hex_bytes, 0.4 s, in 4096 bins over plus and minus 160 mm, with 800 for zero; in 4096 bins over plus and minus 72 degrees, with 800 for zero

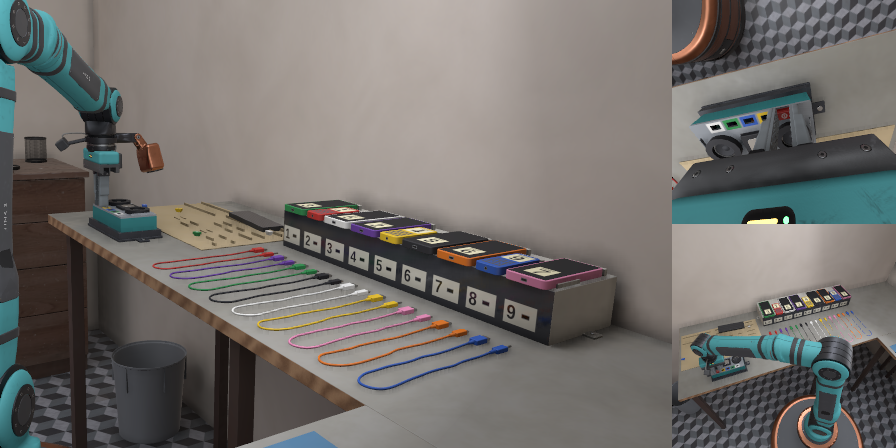R -540 295 1590, -1 100 0, -62 0 79, 17. Camera 360, 1 20 98, 100 -5 0

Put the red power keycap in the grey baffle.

7F780D755800800800EE3
